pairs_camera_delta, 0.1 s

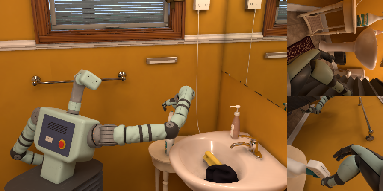R 166 92 1948, 10 65 76, -94 -20 29, 60, tips 13 3 104, 18 76 106, 4 76 105. L -342 456 1959, 55 -14 -82, -76 -50 -42, 81, tips 13 10 103, 18 -89 104, 3 -90 105. Camera 1700, 0 -94 -34

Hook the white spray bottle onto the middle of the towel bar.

R: position x=-1 y=+3 z=-1 rotation rx=+0.4 ry=-6.0 rz=-6.8 grip=+1 thumb thumb_x=+0 thumb_y=+0 thumb_z=+0 index index_x=+0 index_y=+1 index_z=+0 middle middle_x=+0 middle_y=-1 middle_z=+0 | L: position x=+0 y=+0 z=+0 thumb thumb_x=+0 thumb_y=+0 thumb_z=+0 index index_x=+0 index_y=+0 index_z=+0 middle middle_x=+0 middle_y=+0 middle_z=+0
